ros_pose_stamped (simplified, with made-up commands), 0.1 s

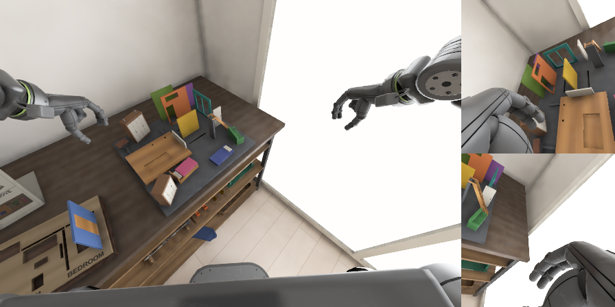R 443 -310 293, 0 0 -100, 98 17 0, 29, tips 13 19 105, 20 60 105, 6 60 105, -8 34 56, -18 33 50. L 443 309 293, -1 0 -100, -99 17 1, 48, tips 12 -9 104, 20 -69 106, 5 -70 105, -8 -34 56, -18 -32 50. Base. Camera 128 -4 583, 61 -3 -79, -6 -100 0
right_pose: {position: {x: 0.4429, y: -0.3095, z: 0.2929}, orientation: {x: -0.643, y: -0.766, z: 0.002, w: 0.000}}
right_gripper: {position: 0.0291}
right_thumb: {thumb_x: 0.0130, thumb_y: 0.0185, thumb_z: 0.1047}
right_index: {index_x: 0.0202, index_y: 0.0604, index_z: 0.1055}
right_middle: {middle_x: 0.0056, middle_y: 0.0600, middle_z: 0.1053}
right_ring: {ring_x: -0.0080, ring_y: 0.0336, ring_z: 0.0556}
right_little: {little_x: -0.0176, little_y: 0.0328, little_z: 0.0497}
left_pose: {position: {x: 0.4428, y: 0.3095, z: 0.2929}, orientation: {x: 0.643, y: -0.766, z: -0.001, w: 0.003}}
left_gripper: {position: 0.0477}
left_thumb: {thumb_x: 0.0125, thumb_y: -0.0092, thumb_z: 0.1045}
left_index: {index_x: 0.0202, index_y: -0.0694, index_z: 0.1056}
left_middle: {middle_x: 0.0051, middle_y: -0.0697, middle_z: 0.1051}
left_ring: {ring_x: -0.0081, ring_y: -0.0339, ring_z: 0.0556}
left_little: {little_x: -0.0180, little_y: -0.0323, little_z: 0.0500}
base: {forward: 0.0000, left: 0.0000, turn_left: 0.000}

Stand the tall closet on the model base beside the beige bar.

right_pose: {position: {x: 0.4424, y: -0.3096, z: 0.2932}, orientation: {x: -0.643, y: -0.766, z: 0.002, w: 0.000}}
right_thumb: {thumb_x: 0.0132, thumb_y: 0.0190, thumb_z: 0.1047}
right_index: {index_x: 0.0202, index_y: 0.0597, index_z: 0.1055}
right_middle: {middle_x: 0.0055, middle_y: 0.0596, middle_z: 0.1053}
right_ring: {ring_x: -0.0080, ring_y: 0.0336, ring_z: 0.0558}
right_little: {little_x: -0.0174, little_y: 0.0328, little_z: 0.0497}
left_pose: {position: {x: 0.4420, y: 0.3093, z: 0.2933}, orientation: {x: 0.643, y: -0.766, z: 0.000, w: 0.003}}
left_gripper: {position: 0.0480}
left_thumb: {thumb_x: 0.0125, thumb_y: -0.0091, thumb_z: 0.1045}
left_index: {index_x: 0.0195, index_y: -0.0691, index_z: 0.1055}
left_middle: {middle_x: 0.0049, middle_y: -0.0695, middle_z: 0.1052}
left_ring: {ring_x: -0.0082, ring_y: -0.0339, ring_z: 0.0557}
left_little: {little_x: -0.0177, little_y: -0.0324, little_z: 0.0493}
base: {forward: 0.0002, left: 0.0015, turn_left: -0.024}
